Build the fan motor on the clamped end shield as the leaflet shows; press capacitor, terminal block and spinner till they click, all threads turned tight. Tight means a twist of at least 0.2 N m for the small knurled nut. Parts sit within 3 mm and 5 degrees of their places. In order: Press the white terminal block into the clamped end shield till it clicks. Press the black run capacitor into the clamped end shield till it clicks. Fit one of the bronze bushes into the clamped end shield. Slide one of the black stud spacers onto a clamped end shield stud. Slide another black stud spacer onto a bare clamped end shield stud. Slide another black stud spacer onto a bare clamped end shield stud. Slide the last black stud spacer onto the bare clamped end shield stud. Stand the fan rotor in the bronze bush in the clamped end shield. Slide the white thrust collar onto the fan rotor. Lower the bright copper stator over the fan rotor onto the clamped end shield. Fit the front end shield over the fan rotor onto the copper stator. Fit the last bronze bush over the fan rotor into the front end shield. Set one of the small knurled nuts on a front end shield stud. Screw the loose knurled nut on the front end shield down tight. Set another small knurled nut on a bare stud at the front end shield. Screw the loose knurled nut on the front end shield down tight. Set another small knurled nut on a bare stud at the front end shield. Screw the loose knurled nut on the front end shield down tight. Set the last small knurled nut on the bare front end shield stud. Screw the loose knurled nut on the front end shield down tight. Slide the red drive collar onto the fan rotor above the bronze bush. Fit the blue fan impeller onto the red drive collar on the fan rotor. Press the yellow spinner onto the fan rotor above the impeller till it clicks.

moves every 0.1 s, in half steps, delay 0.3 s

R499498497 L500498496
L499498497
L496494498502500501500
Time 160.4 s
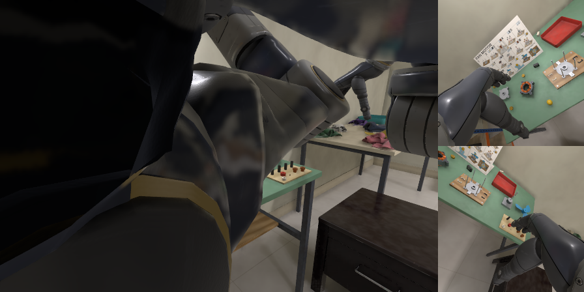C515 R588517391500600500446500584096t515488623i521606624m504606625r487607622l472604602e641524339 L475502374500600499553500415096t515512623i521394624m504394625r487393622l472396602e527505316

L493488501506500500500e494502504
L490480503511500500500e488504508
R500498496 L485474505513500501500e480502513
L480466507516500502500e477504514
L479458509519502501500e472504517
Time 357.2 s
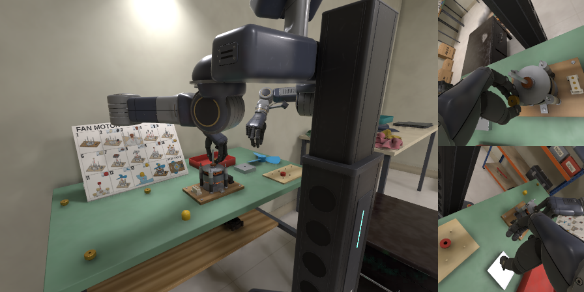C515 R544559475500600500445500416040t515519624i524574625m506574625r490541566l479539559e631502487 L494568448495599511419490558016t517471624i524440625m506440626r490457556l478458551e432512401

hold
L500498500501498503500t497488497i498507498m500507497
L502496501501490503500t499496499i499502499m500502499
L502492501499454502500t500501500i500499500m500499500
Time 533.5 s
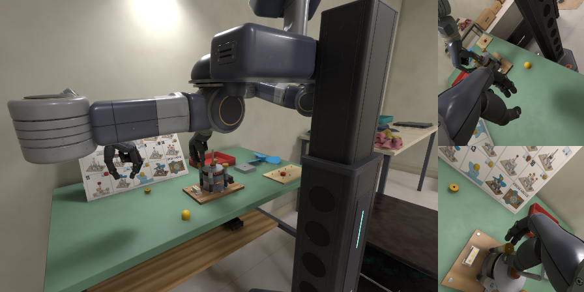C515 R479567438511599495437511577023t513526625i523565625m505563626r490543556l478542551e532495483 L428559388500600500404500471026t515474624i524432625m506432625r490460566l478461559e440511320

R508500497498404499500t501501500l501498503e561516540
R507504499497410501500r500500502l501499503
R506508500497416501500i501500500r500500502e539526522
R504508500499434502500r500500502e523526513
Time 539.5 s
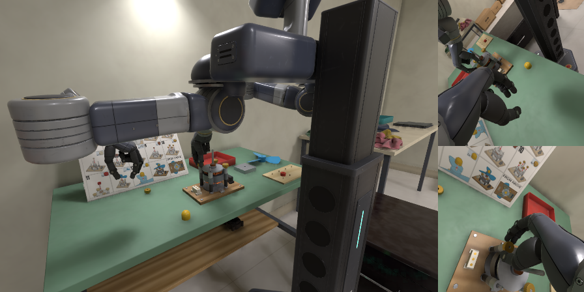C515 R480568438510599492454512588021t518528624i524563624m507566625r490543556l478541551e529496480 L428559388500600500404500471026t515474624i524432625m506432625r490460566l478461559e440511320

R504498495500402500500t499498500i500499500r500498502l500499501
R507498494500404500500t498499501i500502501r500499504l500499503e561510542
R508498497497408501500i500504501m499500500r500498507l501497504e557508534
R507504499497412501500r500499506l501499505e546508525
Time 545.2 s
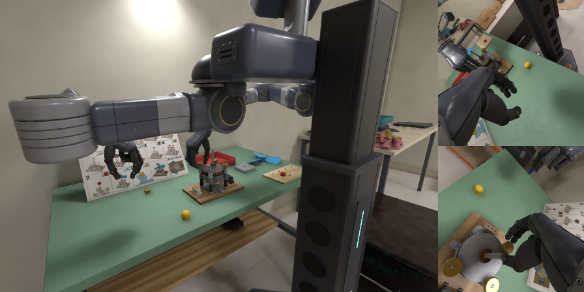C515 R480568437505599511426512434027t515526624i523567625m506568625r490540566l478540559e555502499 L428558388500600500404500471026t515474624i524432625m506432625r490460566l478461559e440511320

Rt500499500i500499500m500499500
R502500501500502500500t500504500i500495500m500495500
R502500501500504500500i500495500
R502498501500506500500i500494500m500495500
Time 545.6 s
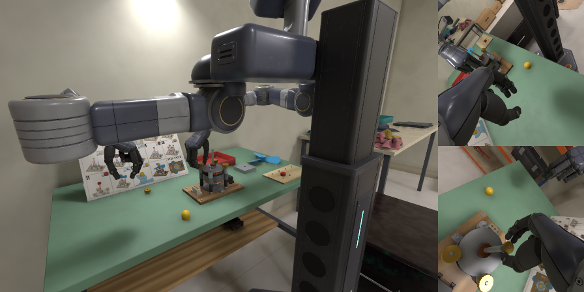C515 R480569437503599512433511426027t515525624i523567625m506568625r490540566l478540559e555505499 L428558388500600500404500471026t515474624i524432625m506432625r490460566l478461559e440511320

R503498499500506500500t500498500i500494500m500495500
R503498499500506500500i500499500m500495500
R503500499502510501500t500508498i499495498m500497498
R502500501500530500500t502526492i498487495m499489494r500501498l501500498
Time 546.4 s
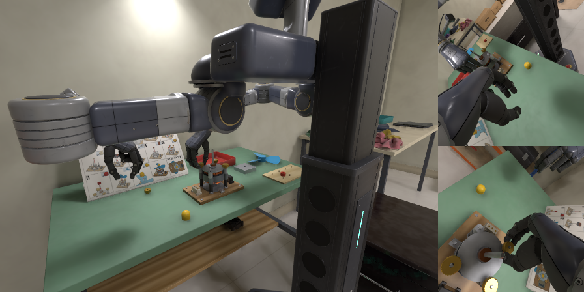C515 R480569438506599510420511441016t514529624i524560625m506559624r490540565l479540558e555502499 L428559388500600500404500471026t515474624i524432625m506432625r490460566l478461559e440511320

R500498504500564500500t513537483i496481492m499482491r500500497l500500498
R500498504500564500500t515541479i496480491m499481490r500500497l500500498
R501498503500564500500t516540479l500500498e462488476
R503498499500564500500i497477489m502488493r500501497l500501498
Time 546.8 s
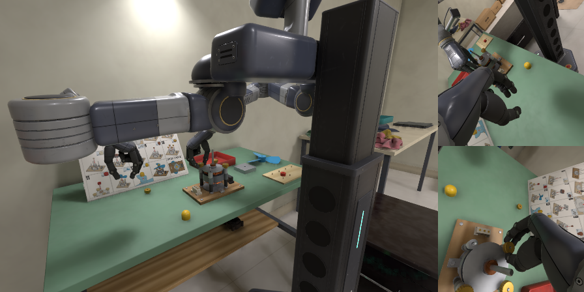C515 R480569438510599507402511483014t508530623i523559625m506559624r490540561l479540555e552495496 L428558388500600500404500471026t515474624i524432625m506432625r490460566l478461559e440511320

R504496491500562500500t516537480i502476488m499491495l500501498
R505496489500562500500e454496469
R503496486498562499500t518534482i498476488m499495498r500501499l500501499e455496467
R501496487498562499500t514536481i497475490m499490495l500501499e454502464
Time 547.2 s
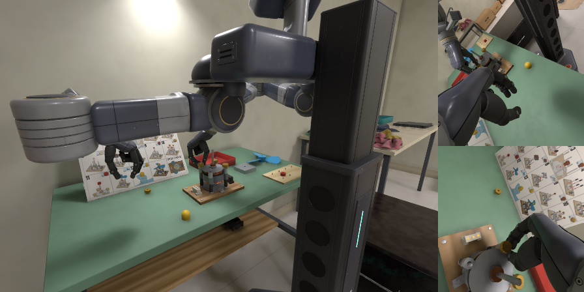C515 R480569440512599502405511530005t507535621i520559625m507552621r490541558l479540553e545493492 L428558389500600500404500471026t515474624i524432625m506432625r490460566l478461559e440511320

R501496487498562499500e455506462
R502496486499560497500t515531483i494476490m499488494r499501499e459508464
R504500484497556497500t515527485i495477489m498483491e462512465
R509500484499534497500t513522488i495478490m498478489r499501499
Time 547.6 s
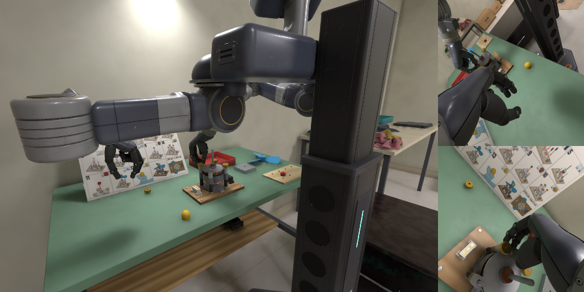C515 R480569440510599497430510571000t503544619i524557625m506550621r490542557l478542551e536493486 L428558388500600500404500471026t515474624i524432625m506432625r490460566l478461559e441511320

Rm498477487
R509500484496500498500t513522487m497476486r500501500
Rt513523486i494479489m497474486
R509500482496496498500t513522487m498476487
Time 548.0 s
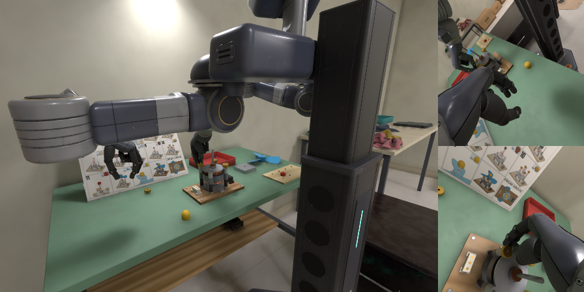C515 R479568440509599494457509590000t506554616i523551625m507557626r490542556l478542551e530494480 L428559388500600500404500471026t515474624i524432625m506432625r490460566l478461559e441511320

R509500482497486497500t511511495i496488494m498482491r500499502l500499501
R509500482497480497500t508489504i499504499m499498496r500499504l501499503
R509502482496482498500t505474507i501515501m499509499r500497507l501497506
R509500482496480498500t505470507i502515501m499510499r500498507l501498507
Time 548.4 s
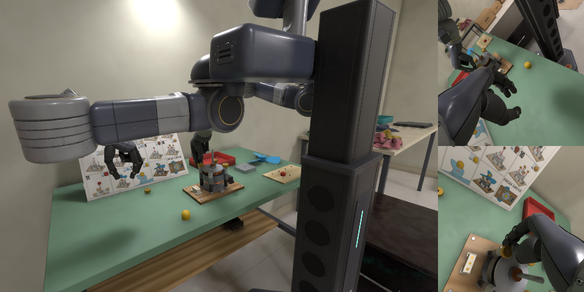C515 R479568440509599494456509590000t507554617i524550625m507557626r490543556l478542551e529494480 L428559388500600500404500471026t515474624i524432625m506432625r490460566l478461559e441511320

R504494480496450498500t506465509i501514501m499507500r500499505e524490521
R502490473496416498500t508460509i500505500m499503500e542486534
R506490468496398498500t510458508r500500502l500500501e555492544
R511498468497396497500t514459506r500500501e557504545
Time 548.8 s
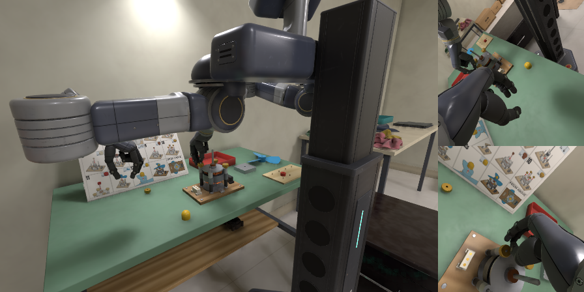C515 R479568441510599496443509582000t508551616i524565626m507566625r490540564l479539558e531494482 L428559388500600500404500471026t515474624i524432625m506432625r490460566l478461559e441511320

R510508480498398499500t515473503e560516544
R506512496499406502500t501506500e559522541
R507512503499438502500t495514500e539520527
Rt493514500e517508511
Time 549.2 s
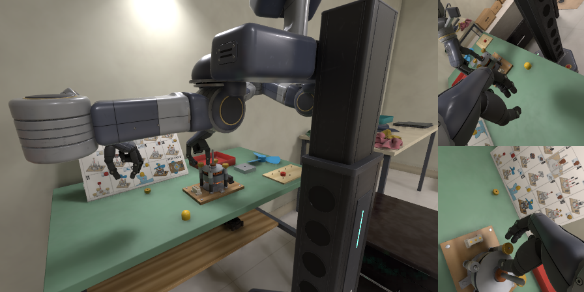C515 R479567436512599504403511523044t519509625i524568626m506568625r490540566l478539559e542492490 L428558387500600501404500471026t515474624i524432625m506432625r490460566l478461559e441511319

Rt496509499
hold
hold
hold
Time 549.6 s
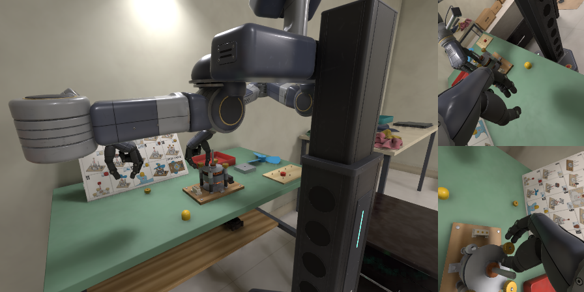C515 R480569437510599507401511487030t516523625i524568626m506568625r490540566l478539559e550495495 L428559389500600500404500471026t515474624i524432625m506432625r490460566l478461559e440511320

R503500499498502499500t500506500i500491500m500492500
R503500497498504499500t500511500i500489500m500489500
R503498497500506500500t500505501i500493500m500495500
R503498499500506500500t501501499i500498499
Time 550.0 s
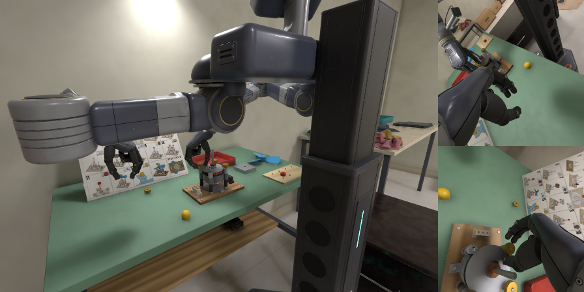C515 R480569437510599507401511487027t515526624i524568626m506568625r490540566l478539559e550495495 L428559388500600500404500471026t515474624i524432625m506432625r490460566l478461559e440511320

R503500499500504500500t502518494i499492497m499491495r500500499l500501499
R503500499500508500500t504533485i497484493m499483491r500500497l501500497
R502500501500530500500t506543477i496480490m499478488l501501497
R500498504500552500500t505536483i497485493m499481491r500500497e471492482
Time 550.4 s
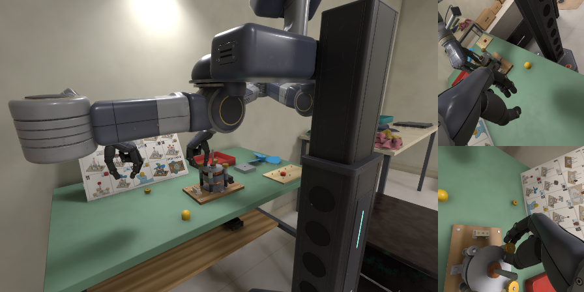C515 R480568437510599506401511491018t514528625i524559625m506563626r490540566l478539559e550495495 L428559388500600500404500471026t515474624i524432625m506432625r490460566l478461559e440511320

R501498509500562500500t506534485i498486494m500481491r500500497l501501498
R501498513503564499500t509537481i498485493m501478489l500500498
R503498514503566499500t512541478i497485493m500476487r500500497l500500498e460494471
R506498513503566499500i497487494l500500498e459496468
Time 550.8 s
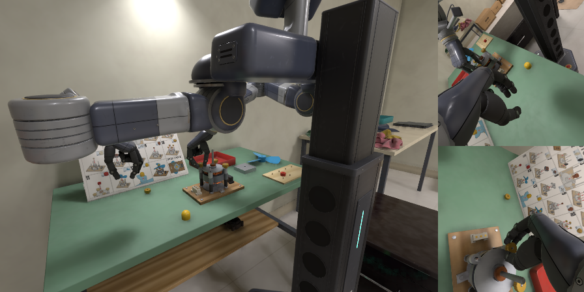C515 R480569436512599502402511517013t510531624i523555624m504563625r490540562l479540556e546494493 L428558388500600500404500471026t515474624i524432625m506432625r490460566l478461559e440511320

R507498514503566499500t515540479i496488494r500501497l500501498e463496470
R509498515501566498500t517538480i496490495m496474486l500501498e466502471
R511496515501566498500t519536482r500501498l500501498e468506472
R515496517502562496500t522536482r500501498e473506476
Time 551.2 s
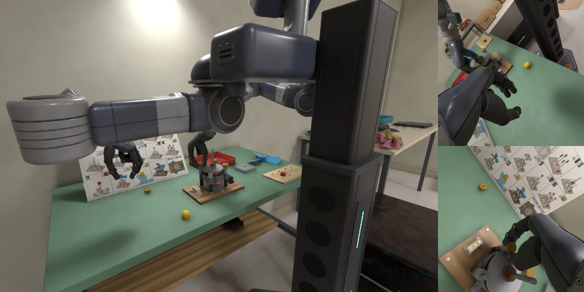C515 R480569437511599497420511560010t506533623i525552623m507565626r490540559l479540554e538494487 L428558388500600500404500471026t515474624i524432625m506432625r490460566l478461559e440511320

R517498518503540497500t515535482i497493496m496472485l500501499
Rt507535482i497491495m495475489r500501499
Rt497528484i497488494m496474488r500502499
R523498503500502496500i496482492m499479490
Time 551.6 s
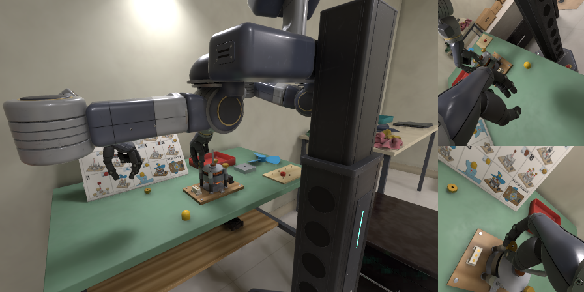C515 R479569437508599492453511587004t519538622i523548622m510566626r490541557l478541551e530495481 L427559388500600500404500471026t515474624i524432625m506432625r490460566l478461559e440511320

Rt494523487
R520500499t495521489i497482492m499481491
R514500497500490496500t493510496i497492496m499490495r499499502l500499501
R510500496500482496500t489486504i501509500m501507499r500498506l501499503
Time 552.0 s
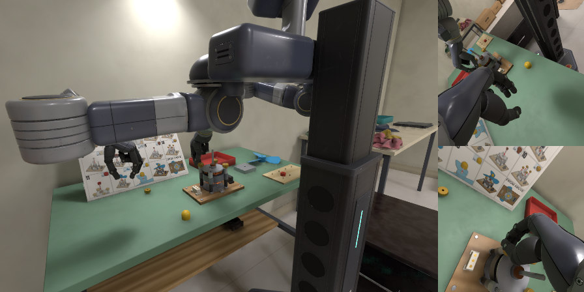C515 R479568439508599492456510589000t528548618i524554624m507558624r490543556l478542551e530495481 L428559388500600500404500471026t515474624i524432625m506432625r490460566l478461559e440511320

R515500495t488467507i502517501m502518501r500499506l501498507
R513500494501494498500t488465507i502521501m501521501r500498508l500499504
Rt486459506m500515501r500499505
R517498490t483456505i501507500m500505500r500499503l500500502
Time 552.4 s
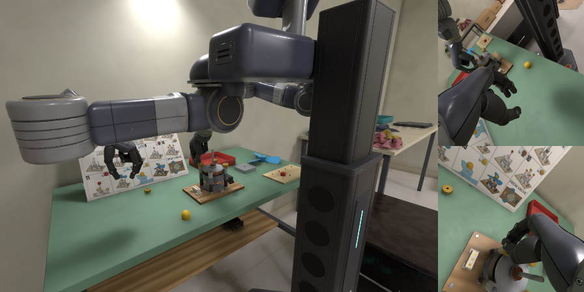C515 R479568439509599493450511586000t528550618i522560624m506561624r490541559l478541553e531495481 L428559388500600500404500471026t515474624i524432625m506432625r490460566l478461559e441511320

R520484489t481452503r500500501
R510470496t485473499
R482462497499490502500t500504500
R458466496499478502500t505515502l501499501e499480491
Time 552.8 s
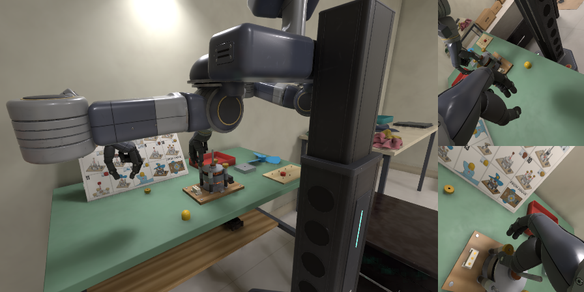C515 R479567438510599493449511586049t516514624i524578625m506579625r490540565l478540557e531494481 L428559388500600500404500471026t515474624i524432625m506432625r490460566l478461559e441511320

R445492493501470503500t506515502
R439518490503468503500
R437530490502466505500
R437532490500466504500
